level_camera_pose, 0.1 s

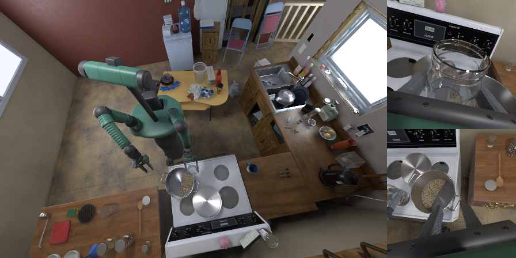R -429 1063 107, 24 88 -41, -89 2 -46, 40. L -90 1244 101, 17 42 -89, -98 0 -18, 91. Base. Camera 1528, -6 92 39, 100 7 0
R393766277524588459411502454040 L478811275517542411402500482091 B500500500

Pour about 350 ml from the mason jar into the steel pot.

R392766277 L477810275517542411402500482081 B500499500
